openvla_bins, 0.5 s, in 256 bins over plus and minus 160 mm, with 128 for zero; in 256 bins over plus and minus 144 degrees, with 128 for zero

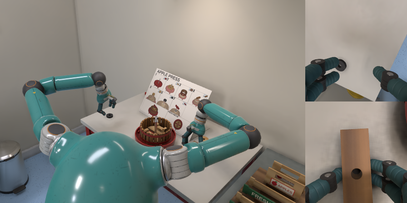R 195 240 1339, -26 93 27, -69 -38 62, 33, tips 0 -24 144, 12 25 146, -12 25 146. L -250 43 1448, 6 66 75, -55 65 -52, 48, tips 0 33 145, 12 -33 147, -12 -32 146. Base. Camera 882, 4 -87 -49

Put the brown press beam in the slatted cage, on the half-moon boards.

128 112 119 128 124 126 35 128 128 128 128 127 128 128 127 128 128 128 128 128 128 128 98 128 128 128 128 128 128 128 128 128 128 128 128
